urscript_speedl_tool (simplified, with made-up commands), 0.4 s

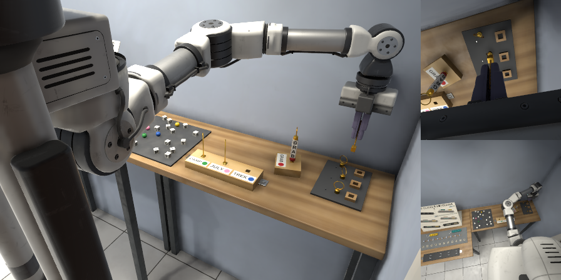R 362 386 659, 0 100 0, 85 0 -53, 3. Base. Camera 1323, 0 52 85, 100 1 0

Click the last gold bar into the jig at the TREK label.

speedl(in_tool([-0.113, -0.178, -0.041, 0.00, 0.01, -0.02]), a=5)
rq_move(255)
set_base([0.000, 0.000, 0.000])
